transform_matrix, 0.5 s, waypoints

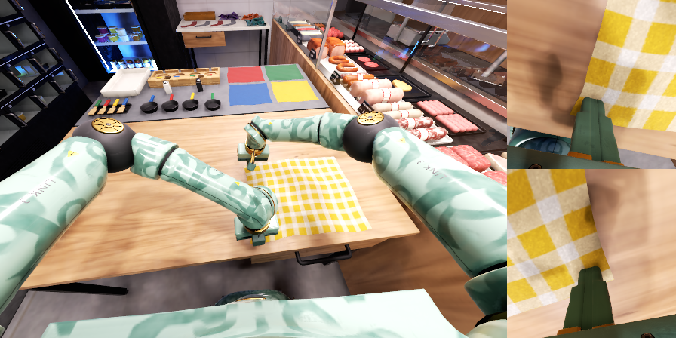R 588 -20 816, 16 14 -98, -5 99 14, 0. L 303 -25 814, -2 -1 -100, 8 -100 0, 0. Base. Head -4 52. Camera 147 -6 1352, 62 -4 -78, -7 -100 0
right matrix: -0.987 -0.050 0.156 0.588 -0.027 0.989 0.143 -0.020 -0.161 0.137 -0.977 0.816; gripper: 0.000
left matrix: 0.997 0.075 -0.017 0.303 0.075 -0.997 -0.005 -0.025 -0.018 0.004 -1.000 0.814; gripper: 0.000
base: 0.000 0.000 0.000
head: -0.071 0.901

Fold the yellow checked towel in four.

right matrix: -0.985 -0.053 0.162 0.586 -0.028 0.988 0.151 0.015 -0.168 0.145 -0.975 0.816
left matrix: 0.998 0.066 -0.014 0.301 0.066 -0.998 -0.005 0.010 -0.015 0.004 -1.000 0.809
